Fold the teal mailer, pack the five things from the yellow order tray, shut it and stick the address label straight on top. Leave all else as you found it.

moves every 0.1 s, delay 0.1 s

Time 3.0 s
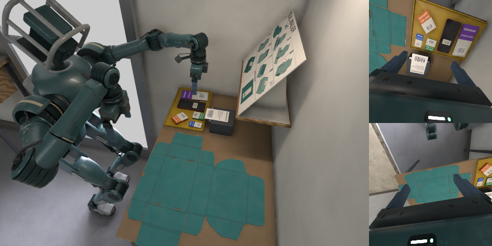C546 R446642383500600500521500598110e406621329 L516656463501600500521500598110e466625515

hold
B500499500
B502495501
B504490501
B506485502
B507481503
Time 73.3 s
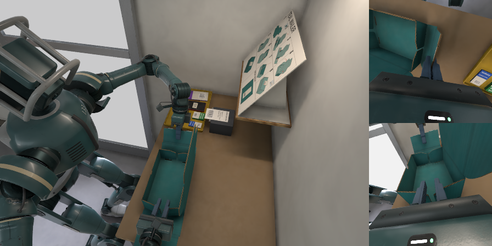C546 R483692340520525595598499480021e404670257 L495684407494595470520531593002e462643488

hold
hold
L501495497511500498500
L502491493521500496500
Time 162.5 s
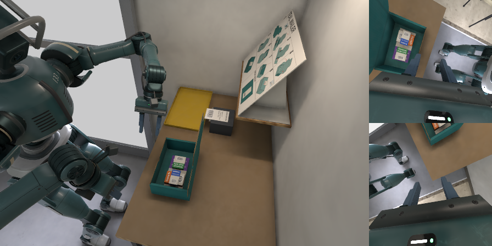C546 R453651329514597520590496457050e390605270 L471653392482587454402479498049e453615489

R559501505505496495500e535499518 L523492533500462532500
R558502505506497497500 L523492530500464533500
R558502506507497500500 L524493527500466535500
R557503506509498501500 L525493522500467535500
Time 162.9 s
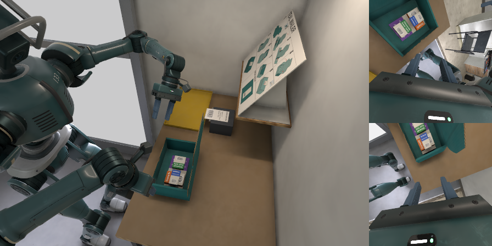C546 R475651330517595526592494461050e401605277 L479650405472577443431443456049e449617496

R553503505509498502500 L524493517501470534500e500501502
R549503504509498503500 L523493513500473533500e502500499
R535502504507499503500 L524493510500474534500
R517502503 L526493507500474537500
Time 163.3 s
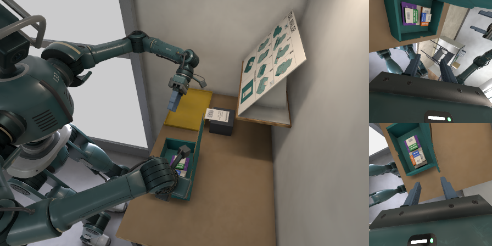C546 R497652332512592538593503464050e418608290 L490647413466561429491422438049e448618497

L527491503499474539500
L528491500498475541500
L530492496497476543500
L532492492496478544500
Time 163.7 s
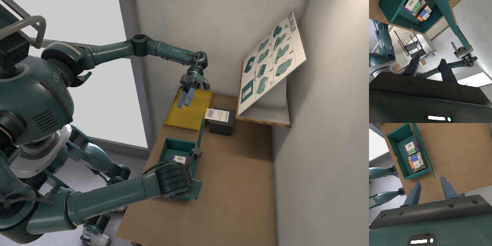C546 R501653333511591541593505464050e422610294 L501643415466540415556435448049e451621493

L533492487495480544500
L533491483494481544500
L525494486495486533500
L512497494497494516500
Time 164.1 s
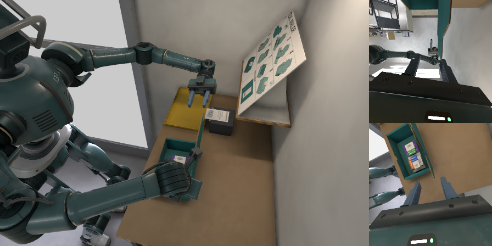C546 R501653333511591541593505464050e422609294 L515640410476514404595484474049e456626483

hold
L500500500500500500500
hold
hold
hold
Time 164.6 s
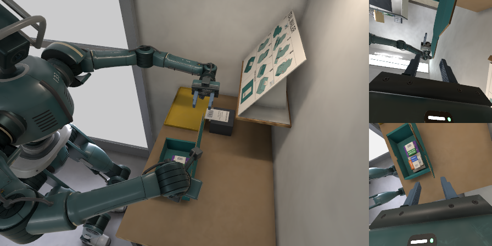C546 R501653333511591541593505464050e422609294 L518639408479508403598497479049e457627480

L499500489500500500481
L499501477
L498502470
L499502472501500500484
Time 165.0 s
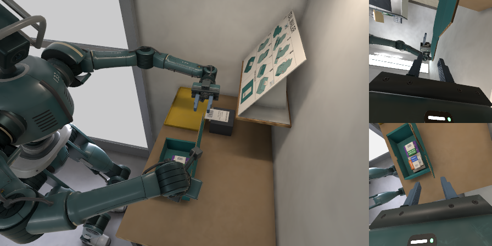C546 R501653333511591541593505464050e422609294 L517639400479508403598498479030e458627477

L498502478500501497500
L496501485499501493484
L494502493497500487500
L492502499496500481500
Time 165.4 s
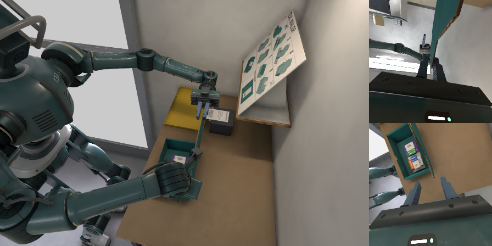C546 R501653333511591541593505464050e422609294 L516640393479509403597487478005e458628476

L489505503493500468500e491505522
L485509504490500456500
L484514504489500450500
L486519503490500448500
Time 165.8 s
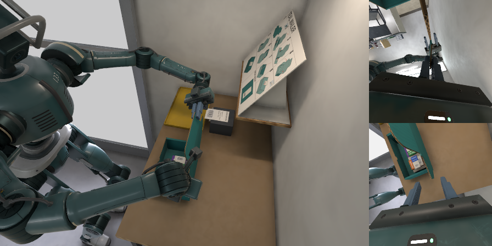C546 R501653333511591541593505464050e422609294 L511641394483506402580442483007e455630483

L490523503490500448500
L493524502489500448500
L496524501489500448500
L498524501490500448500
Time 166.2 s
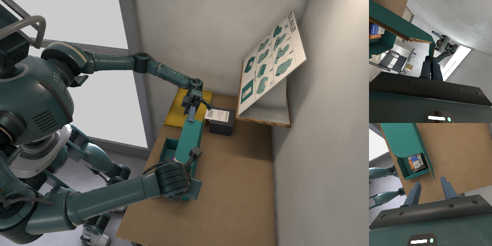C546 R501653333511591541593505464050e422610294 L506650395487500401509400499004e449643488

L502524500490500448500e499522487
L506521499491501455514e501517483
L503508500497500486500e501505494
L499494501504500520526
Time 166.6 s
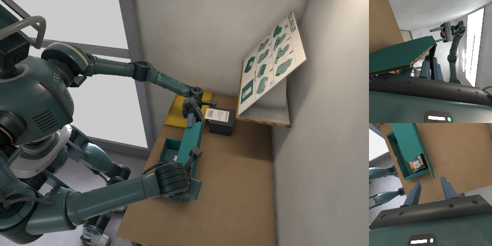C546 R501653333511591541593505464050e422610294 L507656395486496401455411510011e448649484

L497486502508500537500
L498485503509500540525
L500485504509499539500
L502485508509500536500
